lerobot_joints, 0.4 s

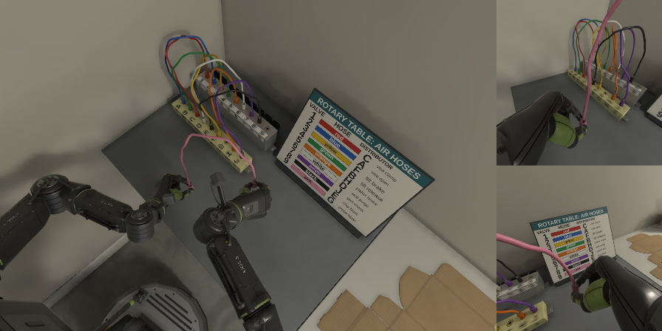R joints 88 34 -89 99 34 -79 138, 639 -126 214, 55 39 -74, 60 -80 3, 2, tips 15 35 124, 16 58 125, 7 45 62, -10 43 56, -22 42 51. L joints 59 22 -73 109 8 -103 139, 548 55 126, 57 -35 -74, -53 -85 0, 0, tips 17 -37 123, 16 -59 124, 7 -45 62, -10 -43 56, -22 -42 51. Torso joints 459. Base. Camera 364 -280 1034, 35 23 -91, 57 -82 1
{"right_j1.pos": 87.7, "right_j2.pos": 34.1, "right_j3.pos": -88.7, "right_j4.pos": 98.8, "right_j5.pos": 33.8, "right_j6.pos": -79.3, "right_j7.pos": 137.6, "right_grip.pos": 2, "right_thumb_x.pos": 14.9, "right_thumb_y.pos": 35.0, "right_thumb_z.pos": 124.1, "right_index_x.pos": 15.7, "right_index_y.pos": 58.2, "right_index_z.pos": 125.4, "right_middle_x.pos": 6.8, "right_middle_y.pos": 44.9, "right_middle_z.pos": 62.5, "right_ring_x.pos": -10.0, "right_ring_y.pos": 42.8, "right_ring_z.pos": 55.7, "right_little_x.pos": -21.8, "right_little_y.pos": 41.8, "right_little_z.pos": 51.1, "left_j1.pos": 58.7, "left_j2.pos": 22.0, "left_j3.pos": -72.8, "left_j4.pos": 109.2, "left_j5.pos": 8.3, "left_j6.pos": -102.8, "left_j7.pos": 139.3, "left_grip.pos": 0, "left_thumb_x.pos": 16.9, "left_thumb_y.pos": -36.6, "left_thumb_z.pos": 122.7, "left_index_x.pos": 15.9, "left_index_y.pos": -58.5, "left_index_z.pos": 124.0, "left_middle_x.pos": 6.8, "left_middle_y.pos": -44.8, "left_middle_z.pos": 62.4, "left_ring_x.pos": -10.2, "left_ring_y.pos": -42.5, "left_ring_z.pos": 56.1, "left_little_x.pos": -22.1, "left_little_y.pos": -41.5, "left_little_z.pos": 51.0, "t1.pos": 458.7, "forward.pos": 0.0, "left.pos": 0.0, "turn_left.pos": 0.0}

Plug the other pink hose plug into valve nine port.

{"right_j1.pos": 87.6, "right_j2.pos": 33.9, "right_j3.pos": -88.8, "right_j4.pos": 98.0, "right_j5.pos": 33.8, "right_j6.pos": -78.8, "right_j7.pos": 137.3, "right_grip.pos": 0, "right_thumb_x.pos": 16.5, "right_thumb_y.pos": 51.9, "right_thumb_z.pos": 118.2, "right_index_x.pos": 18.7, "right_index_y.pos": 40.2, "right_index_z.pos": 118.4, "right_middle_x.pos": 6.7, "right_middle_y.pos": 45.1, "right_middle_z.pos": 63.1, "right_ring_x.pos": -10.1, "right_ring_y.pos": 43.0, "right_ring_z.pos": 55.3, "right_little_x.pos": -21.4, "right_little_y.pos": 41.8, "right_little_z.pos": 51.2, "left_j1.pos": 58.8, "left_j2.pos": 21.9, "left_j3.pos": -72.7, "left_j4.pos": 108.5, "left_j5.pos": 8.4, "left_j6.pos": -102.3, "left_j7.pos": 139.2, "left_grip.pos": 0, "left_thumb_x.pos": 18.3, "left_thumb_y.pos": -66.7, "left_thumb_z.pos": 107.6, "left_index_x.pos": 22.9, "left_index_y.pos": -26.6, "left_index_z.pos": 106.0, "left_middle_x.pos": 6.8, "left_middle_y.pos": -44.8, "left_middle_z.pos": 62.3, "left_ring_x.pos": -10.3, "left_ring_y.pos": -42.7, "left_ring_z.pos": 55.9, "left_little_x.pos": -21.7, "left_little_y.pos": -41.5, "left_little_z.pos": 50.9, "t1.pos": 458.7, "forward.pos": 8.0, "left.pos": -2.3, "turn_left.pos": 0.5}
